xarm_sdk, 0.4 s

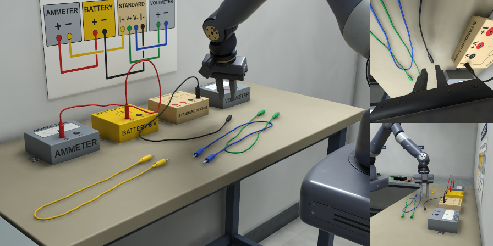R 604 -227 83, 15 -38 -91, 93 36 0, 22. Camera -202 862 472, 63 -71 -33, -75 -66 1
arm.set_servo_cartesian([604.1, -226.9, 83.0, 179.7, 23.8, 110.8])
arm.set_gripper_position(173)

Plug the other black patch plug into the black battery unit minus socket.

arm.set_servo_cartesian([602.2, -227.1, 77.6, 179.7, 25.1, 112.2])
